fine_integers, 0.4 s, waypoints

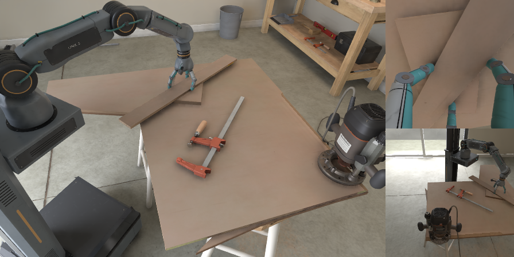R 682 -263 803, -1 -8 -100, 18 98 -8, 119, tips 0 -43 150, 66 45 146, -66 45 146. Camera -314 -840 1553, 65 34 -67, 49 -87 3
68219,-26327,80347,-2883,-31212,1230,11903,0,-4309,15016,6601,4518,14555,-6559,4484,14590

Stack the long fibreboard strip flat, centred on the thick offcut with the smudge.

68178,-26323,80244,-2883,-31208,1274,13220,0,-6066,15235,6999,4504,14638,-6960,4476,14674
